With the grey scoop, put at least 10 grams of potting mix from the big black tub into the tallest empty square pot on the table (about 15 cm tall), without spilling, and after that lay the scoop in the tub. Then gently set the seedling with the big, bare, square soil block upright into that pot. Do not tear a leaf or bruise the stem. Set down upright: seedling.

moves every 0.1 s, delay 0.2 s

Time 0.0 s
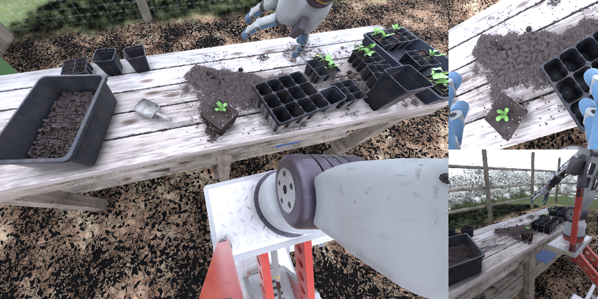C565 R534556356484578560596527490126t518426647i518574647m482574647r482426647e542464234

hold
B500501504
B500504515
B500509531
B500513547
B501517559
B502519569
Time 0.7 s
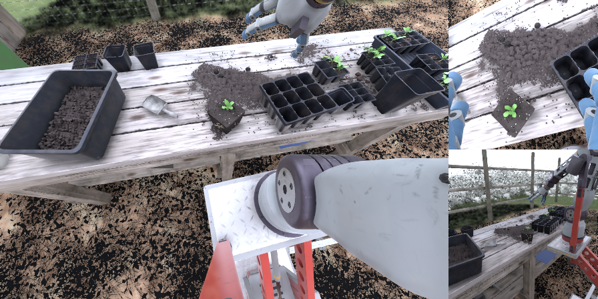C565 R534556356484579560596527490126t518426647i518574647m482574647r482426647e543464234

B503521575
B503521578
B504520577
B505518572
B506515564
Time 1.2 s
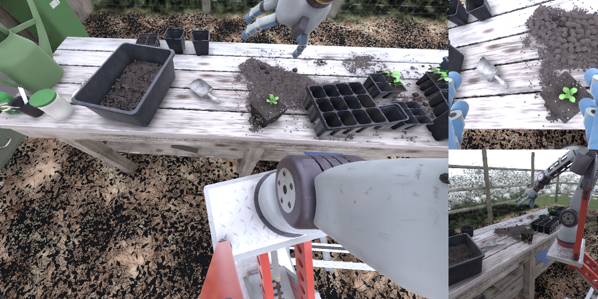C565 R534556356484579560596527490126t518426647i518574647m482574647r482426647e544464234

B505512552
B504508538
B502504522
hold
hold
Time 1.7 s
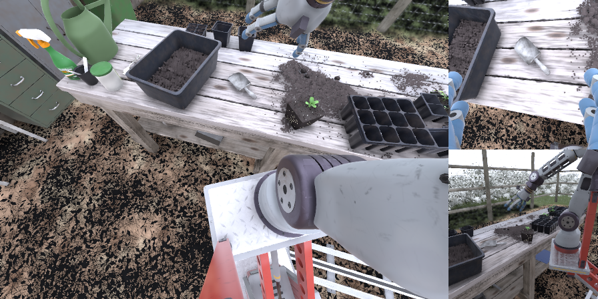C565 R534556356484579560596527490126t518426647i518574647m482574647r482426647e543464234

hold
hold
hold
R499501502501498498500t500501500i500499500m500499500r500501500
R499502504501494495500t500505500i500495500m500495500r500505500
R498504508502489490500
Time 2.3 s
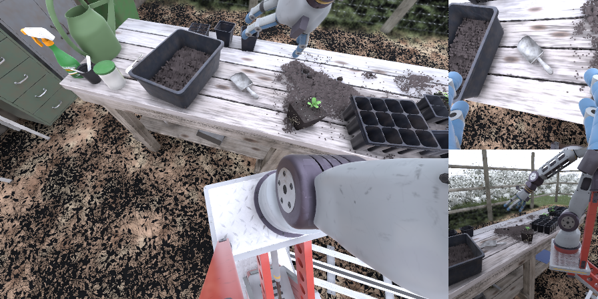C565 R534556356484578560596527490126t518426647i518574647m482574647r482426647e542464234

R497505511504484485500t500504500i500496500m500496500r500504500
R495508515505478480500t500503500i500496500m500496500r500504500
R495510518506473476500t500503500i500496500m500496500r500504500
R494511521505470475500t500503500i500496500m500496500r500504500
R495511521504469474500i500501500m500501500r500499500
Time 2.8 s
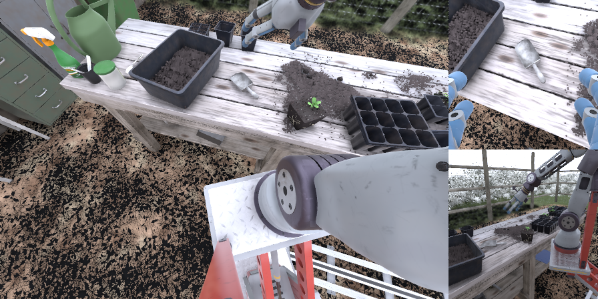C565 R532558360487579560599507513120t518432647i518568647m482568647r482432647e543463240

R494511520503469475500t500507502i500489502m500489502r500511502
R494512520503468475500t500499500i500500499m500500499r500500499
R495513520502468475500t500501500i500498500m500498500r500502500
R496514519502467475500t500510500i500487501m500487501r500513501
R496515517501467476500t500500499i500503499m500503499r500497499
